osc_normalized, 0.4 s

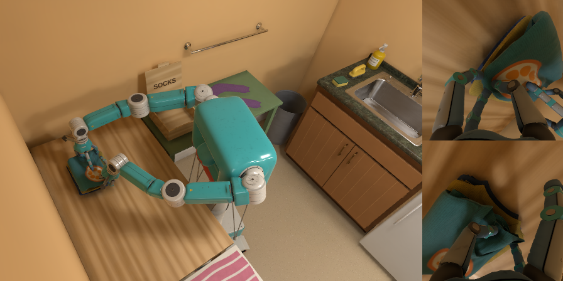R 643 -288 59, 1 2 -100, -98 -19 -2, 39, tips 0 3 116, 95 0 109, 0 56 126, -98 0 107. L 568 -136 61, 26 -35 -90, 96 18 21, 3, tips 0 7 122, 30 0 123, 0 -10 122, -97 0 107. Base. Camera 586 755 1374, -35 -56 -76, -92 38 14

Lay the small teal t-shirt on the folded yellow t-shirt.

[0.000, 0.000, 0.000, 0.000, 0.000, 0.000, 0.16, 0.000, 0.000, 0.000, 0.000, 0.000, 0.000, 0.000, 0.029, -0.005, 0.000, 0.000, 0.000, 0.000, 0.000, 0.000, 0.000, 0.000, 0.000, 1.00, 0.000, 0.000, 0.000, 0.000, 0.000, 0.000, 0.000, -0.058, 0.021, 0.000, 0.000, 0.000, 0.000, 0.000, 0.000]
